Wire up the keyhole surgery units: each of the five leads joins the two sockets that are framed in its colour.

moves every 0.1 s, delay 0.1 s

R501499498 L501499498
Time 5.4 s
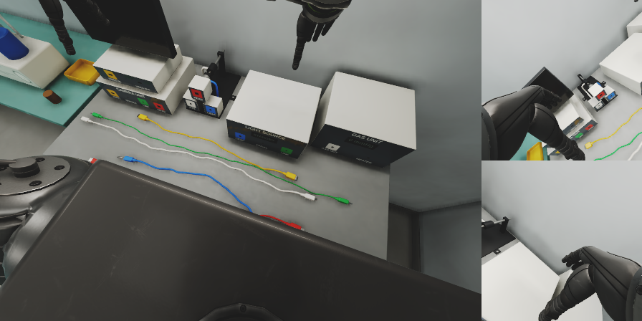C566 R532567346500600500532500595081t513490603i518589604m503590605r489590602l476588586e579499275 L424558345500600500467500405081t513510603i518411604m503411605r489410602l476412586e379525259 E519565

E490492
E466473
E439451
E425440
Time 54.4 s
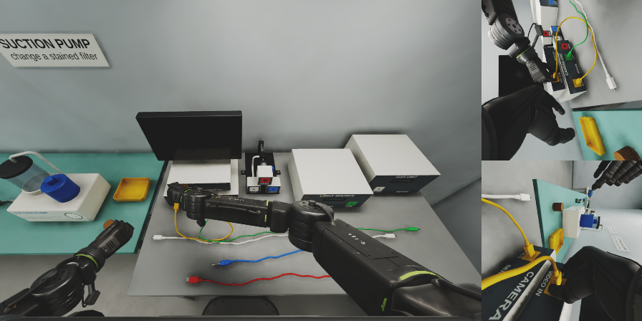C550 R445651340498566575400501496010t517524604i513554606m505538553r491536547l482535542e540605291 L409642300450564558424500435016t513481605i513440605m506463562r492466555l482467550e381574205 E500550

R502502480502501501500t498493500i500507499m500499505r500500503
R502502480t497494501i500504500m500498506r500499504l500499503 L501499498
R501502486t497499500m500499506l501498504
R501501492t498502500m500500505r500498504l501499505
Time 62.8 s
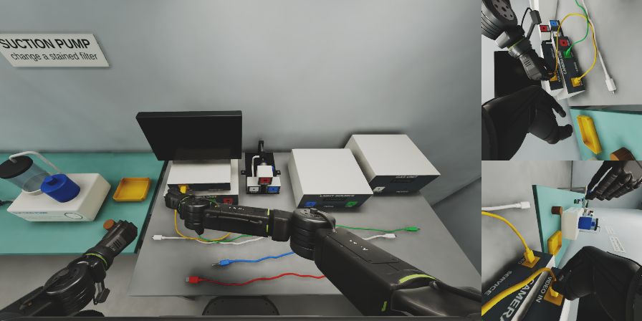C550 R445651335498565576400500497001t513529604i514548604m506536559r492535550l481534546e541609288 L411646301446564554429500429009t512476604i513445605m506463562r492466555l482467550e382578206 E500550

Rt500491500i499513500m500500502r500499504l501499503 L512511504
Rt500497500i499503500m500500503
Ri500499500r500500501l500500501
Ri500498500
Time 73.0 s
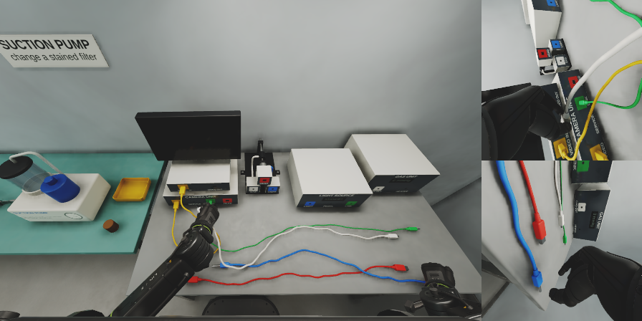C550 R654672273575565487516501599015t512520604i513559605m505536562r492534556l482533550e626573228 L468654320445564554427496432003t513471604i513449605m506462553r491465547l482465543e421625229 E500550

L547501511499526500500
L548502512499526500500
L549505512499525501500
L551511513500525501500
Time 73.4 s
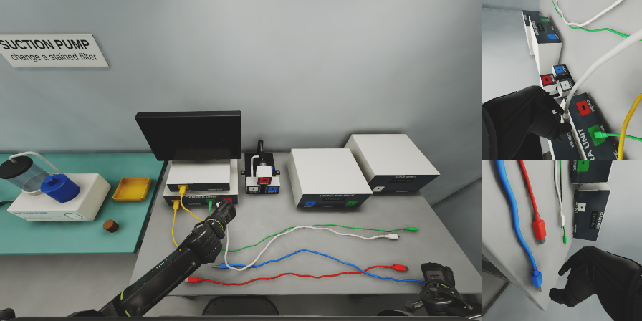C550 R654672273575565487516501599015t512520604i513559605m505536562r492534556l482533550e626573228 L484654324462564567411494455003t512471604i513449605m506462553r491465547l482465543e421625240 E500550

L552518513500525500500
L550525514500524500500
L547531515499522500500
L538534517499518500500
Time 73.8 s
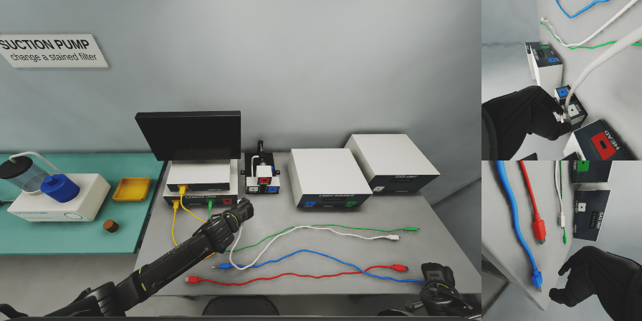C550 R654672273575565487516501599015t512520604i513559605m505536562r492534556l482533550e626573228 L501659329481564575402493481003t512471604i513449605m506462553r491465547l482465543e425625252 E500550

L529533519499513500500
L517529520500508500500
L508523520
L502515516
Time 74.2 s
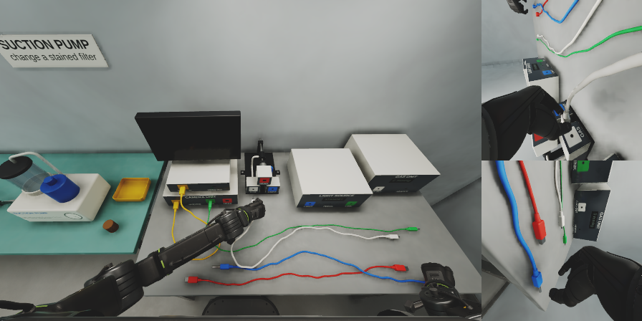C550 R654672273575565487516501599015t512520604i513559605m505536562r492534556l482533550e626573228 L512669335493564576400492498003t512471604i513449605m506462553r491465547l482465543e431623262 E500550

L500508510
hold
hold
L499500499
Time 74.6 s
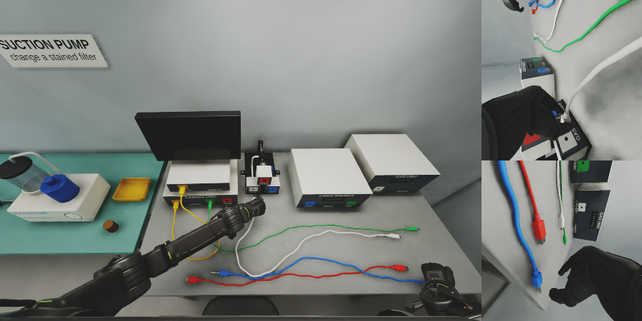C550 R654672273575565487516501599015t512520604i513559605m505536562r492534556l482533550e626573228 L513673339494564577400492499003t512471604i513449605m506462553r491465547l482465543e434622265 E500550

hold
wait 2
L498500507498501500500
L497500514497502501500
L496500518497502501500
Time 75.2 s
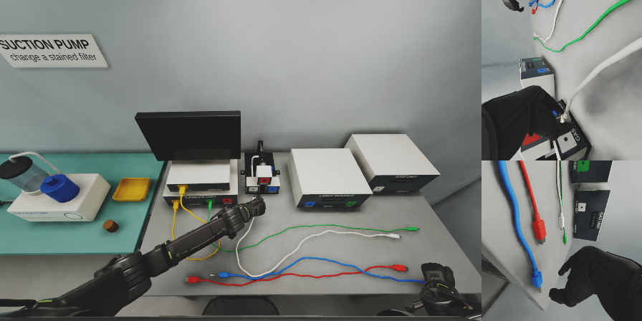C550 R654672273575565487516501599015t512520604i513559605m505536562r492534556l482533550e626573228 L513674340494564576400492499003t512471604i513449605m506462553r491465547l482465543e434622266 E500550

L497500518
L498499514498501501500
L498499510
L499499508
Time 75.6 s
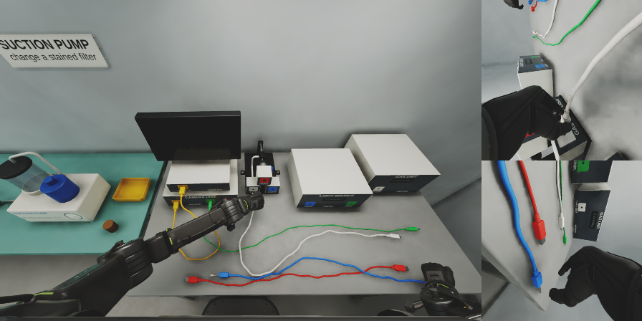C550 R654672273575565487516501599015t512520604i513559605m505536562r492534556l482533550e626573228 L513674345495566575400491501003t512471604i513449605m506462553r491465547l482465543e434619273 E500550

L498499507500500500500
L499499506
L499499505
L499499504
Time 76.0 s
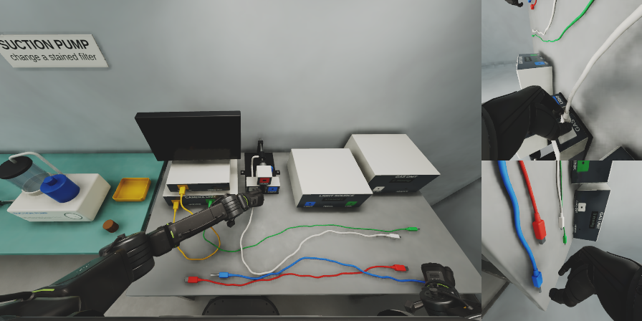C550 R654672273575565487516501599015t512520604i513559605m505536562r492534556l482533550e626573228 L512674348495567574400490502003t512471604i513449605m506462553r491465547l482465543e435617276 E500550

L499499504
hold
L499499503
hold
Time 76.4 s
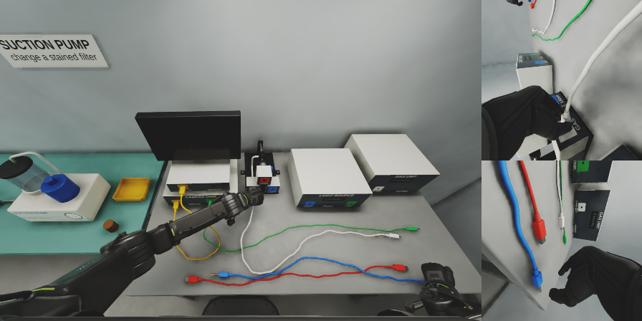C550 R654672273575565487516501599015t512520604i513559605m505536562r492534556l482533550e626573228 L512674349495567574400490502003t513471604i513449605m506462553r491465547l482465543e435617277 E500550

hold
hold
L498500503t504472486i506528485r500499500
L497499505t504470484i506530483
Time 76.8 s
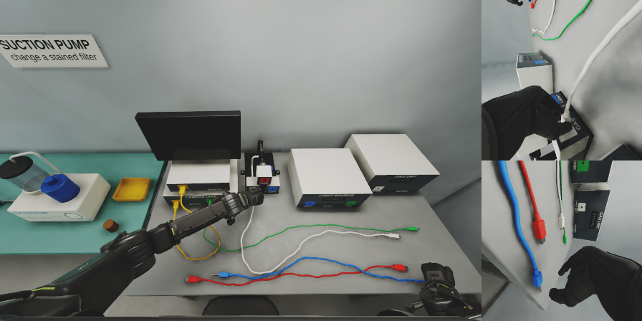C550 R654672273575565487516501599015t512520604i513559605m505536562r492534556l482533550e626573228 L513674350495567574400490502003t514471604i513449605m506462553r491465547l482465543e435617277 E500550

L497499507
L496499509
L495499510
L495499511
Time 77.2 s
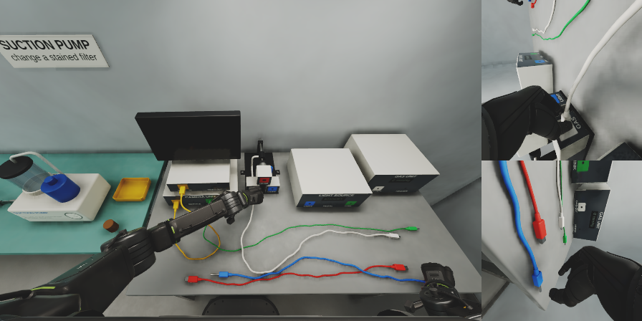C550 R654672273575565487516501599015t512520604i513559605m505536562r492534556l482533550e626573229 L512674351495567574400490502002t515470604i513449605m506462553r491464547l482465543e435616278 E500550

L495499511
L495499511
L495499511t501472486i506532483
L496500511
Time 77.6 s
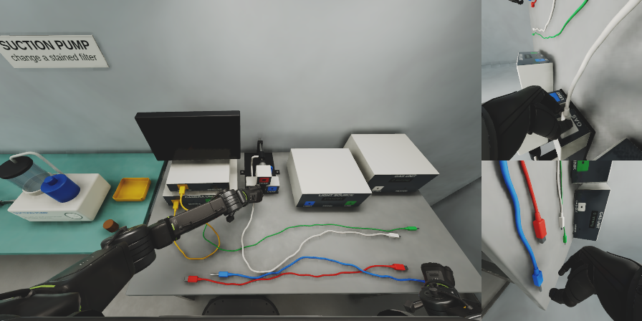C550 R654672273575565487516500599015t512520604i513559605m505536562r492534556l482533550e625573229 L512673352495567574400490502001t517468603i514448605m506462553r491464547l482465543e435615280 E500550

L496500511t500472485
L497501511
hold
hold
